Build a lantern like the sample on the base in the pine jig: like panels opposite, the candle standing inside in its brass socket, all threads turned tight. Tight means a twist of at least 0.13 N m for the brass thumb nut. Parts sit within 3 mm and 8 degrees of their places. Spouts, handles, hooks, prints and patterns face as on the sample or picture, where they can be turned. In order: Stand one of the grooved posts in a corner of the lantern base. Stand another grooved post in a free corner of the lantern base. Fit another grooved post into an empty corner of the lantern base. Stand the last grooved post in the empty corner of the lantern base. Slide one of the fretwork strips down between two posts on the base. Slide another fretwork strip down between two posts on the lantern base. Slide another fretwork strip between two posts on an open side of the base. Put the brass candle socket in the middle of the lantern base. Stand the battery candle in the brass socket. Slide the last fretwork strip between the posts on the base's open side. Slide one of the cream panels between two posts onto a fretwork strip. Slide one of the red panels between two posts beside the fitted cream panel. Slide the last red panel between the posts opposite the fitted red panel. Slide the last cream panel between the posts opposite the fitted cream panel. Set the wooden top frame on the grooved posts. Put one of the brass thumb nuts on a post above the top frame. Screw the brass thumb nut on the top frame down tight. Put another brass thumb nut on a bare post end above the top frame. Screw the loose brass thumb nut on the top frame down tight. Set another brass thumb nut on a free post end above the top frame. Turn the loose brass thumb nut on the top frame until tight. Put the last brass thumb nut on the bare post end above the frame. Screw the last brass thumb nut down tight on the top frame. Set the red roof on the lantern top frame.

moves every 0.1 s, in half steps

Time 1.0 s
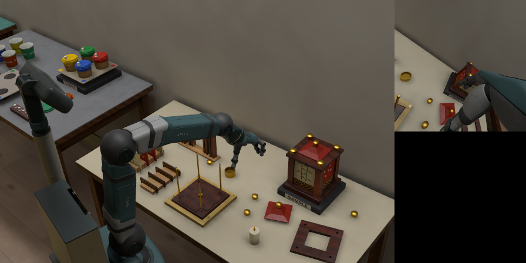C536 R526779588500600500582500557096t515488623i524605624m506606625e434707519

hold
hold
Ri501500500
Ri502500500m501500500
Rm502500500
Rm502500500
hold
Ri501500500
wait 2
R500498500
R500492500e500492500
R500482500e500480500
R500472500e500470500
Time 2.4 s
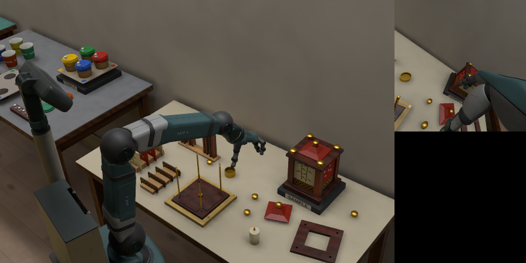C536 R526778588500600500582500557096t515488623i524605624m506606625e434705519

R500466500e500464500
R500458500e500460500
R500450500e498458500
R500448500e498458498
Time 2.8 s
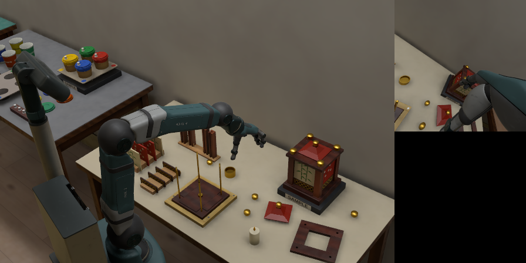C536 R526768588500600500582500557096t515488623i524605624m506606625e434697519

R500452500e498458500
R500456500e500458500
R500458500e500458500
R500458500e500458500
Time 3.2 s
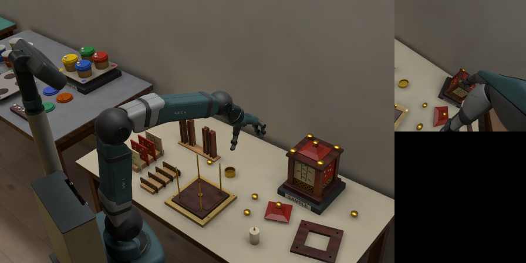C536 R526759588500600500582500557096t515488623i524605624m506606625e434688519

R500460500e500458500
R500458500e500458500
R500460500e500458500
R500460498e500458500
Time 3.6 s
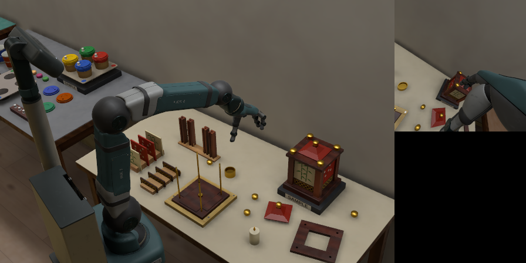C536 R526750588500600500582500557096t515488623i524605624m506606625e434679519

R500458498e500458500
R500458500e500458500
R500456500e500458500
R500458500e500458500
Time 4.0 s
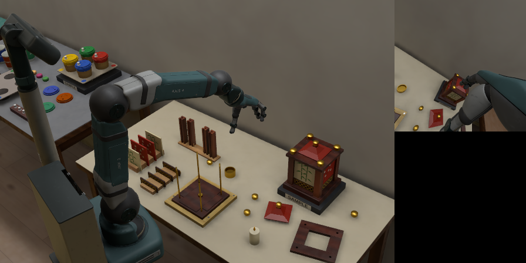C536 R526741588500600500582500557096t515488623i524605624m506606625e434670519

R500458500e500458500
R500460500e502458500
R500460500e500458500
R500458500e500458500
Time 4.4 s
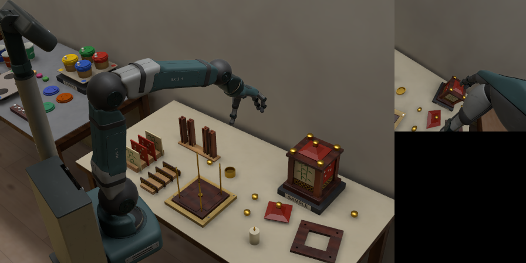C536 R526733588500600500582500557096t515488623i524605624m506606625e434661519

R500458500e500458500
R500456500e500458500
R500460500e500458500
R500458500e500458500
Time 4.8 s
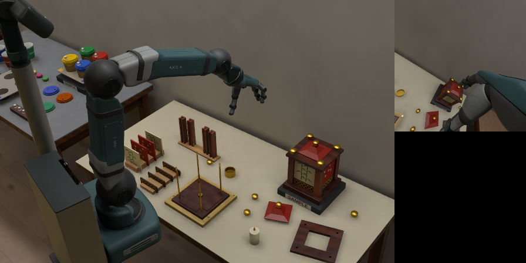C536 R526723588500600500582500557096t515488623i524605624m506606625e434653519

R500458500e500458500
R500458500e500458500
R500462500e502458500
R500468500e502458502
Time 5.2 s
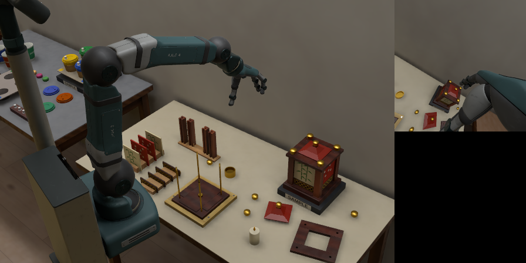C536 R526714588500600500582500557096t515488623i524605624m506606625e434644519

R500474500e502464502
R500484500e502476500
R500492500
hold
